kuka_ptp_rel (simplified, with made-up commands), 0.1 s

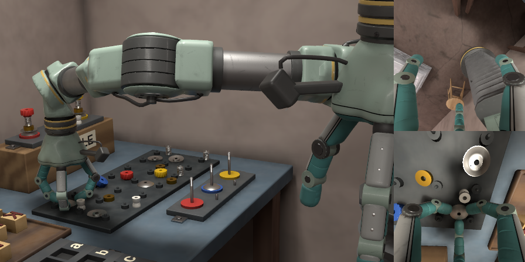R joints 98 27 108 63 48 88 68, 402 -675 9, 0 0 -100, 100 -1 0, 29, tips 0 -24 132, 19 11 132, -19 11 133. L joints 116 25 -86 98 -108 125 -58, 444 87 258, 0 0 -100, 0 -100 0, 142, tips 0 82 147, 71 -41 147, -71 -41 147. Torso joints 254. Base. Camera 826 362 468, -56 -78 -28, -81 59 -2

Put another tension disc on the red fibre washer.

R: PTP_REL {A1 0.06, A2 0.08, A3 -0.10, A4 -0.34, A5 -0.18, A6 0.22, A7 0.17}
R: GRIP(14.1)
